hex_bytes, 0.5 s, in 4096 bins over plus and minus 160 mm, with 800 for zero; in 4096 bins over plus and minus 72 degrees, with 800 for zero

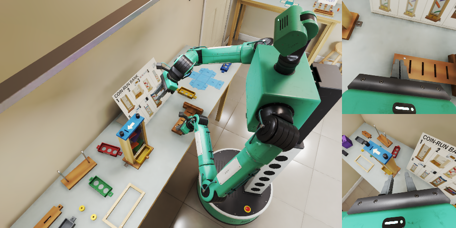R -73 789 757, -61 78 -15, -24 0 97, 33. L 38 1113 784, -55 77 33, 52 0 86, 1. Base. Camera 1936, 0 78 63, 100 1 0

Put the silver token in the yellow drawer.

800800800800800800B418CC7CF716800800800FFF800800800
